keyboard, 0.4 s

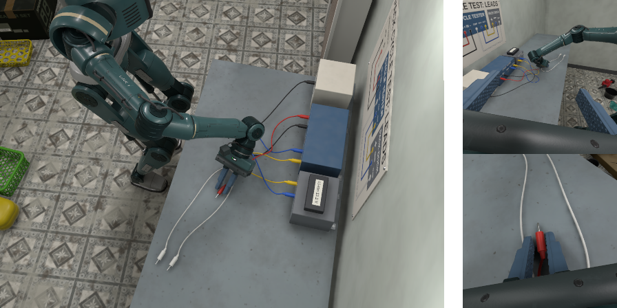R -43 1208 545, -43 65 -63, -82 0 57, 19. L -12 860 1203, 4 22 -98, -98 20 0, 110. Base. Camera 2043, -1 88 48, 100 1 0

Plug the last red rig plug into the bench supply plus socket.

R> x19
